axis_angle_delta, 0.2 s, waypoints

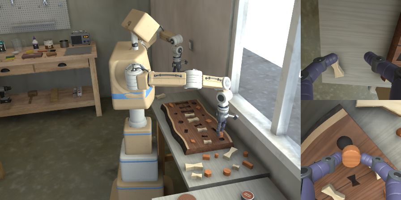R 498 -251 91, -1 0 -100, -56 -83 0, 24, tips 0 -20 145, 0 20 146. L 299 400 166, 0 0 -100, 34 -94 0, 40, tips 0 29 146, 0 -28 147. Base. Camera 125 -1605 996, -2 89 -45, 100 0 -4

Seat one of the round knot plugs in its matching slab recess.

right position: 1.3 1.0 -0.1; rotation: -0.05 -0.50 0.86 0.9; gripper: 0.9; thumb: 0.0 2.9 -1.4; index: 0.0 -4.1 -2.4
left position: 0.0 0.0 0.0; rotation: 0.86 0.51 0.03 0.1; gripper: 4.0; thumb: 0.0 0.0 0.0; index: 0.0 0.0 0.0
base: 0.0 0.0 0.0
